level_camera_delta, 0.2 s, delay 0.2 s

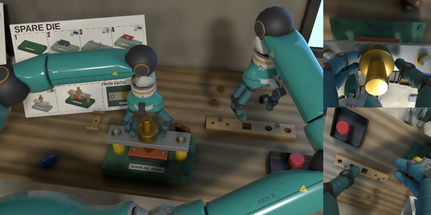R 209 618 611, 0 100 0, -95 0 -31, 59, tips 0 -39 146, 12 38 146, -12 37 146. L -59 714 635, 0 100 0, 98 0 -17, 60, tips 0 39 145, 12 -37 147, -12 -38 147. Base. Camera 844, -2 70 71, 100 3 0

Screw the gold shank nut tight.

R500498500500500500501t500499500i500500500m500500500 L500498500500397499501t500500500i500500500m500500500 B500500500
